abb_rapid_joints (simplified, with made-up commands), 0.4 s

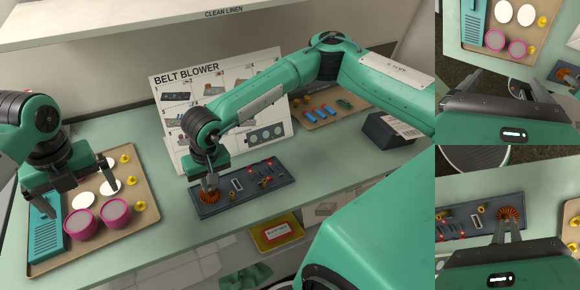R joints 93 2 -97 97 -88 82 -78, 465 121 57, -1 0 -100, 14 99 0, 13. L joints 111 72 -99 115 100 -97 43, 491 390 187, 0 0 -100, 0 -100 0, 110. Torso joints 559. Base. Camera 96 294 610, 62 -35 -70, -52 -85 -4
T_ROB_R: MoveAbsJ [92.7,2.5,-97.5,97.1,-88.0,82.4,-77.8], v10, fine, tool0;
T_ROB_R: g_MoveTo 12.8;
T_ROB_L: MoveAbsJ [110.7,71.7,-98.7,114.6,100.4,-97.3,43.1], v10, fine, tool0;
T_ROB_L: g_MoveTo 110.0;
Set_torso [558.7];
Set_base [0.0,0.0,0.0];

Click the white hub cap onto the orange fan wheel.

T_ROB_R: MoveAbsJ [92.0,2.5,-98.0,97.1,-88.7,81.8,-77.7], v20, fine, tool0;
T_ROB_R: g_MoveTo 0.0;
Set_base [0.1,0.0,0.0];
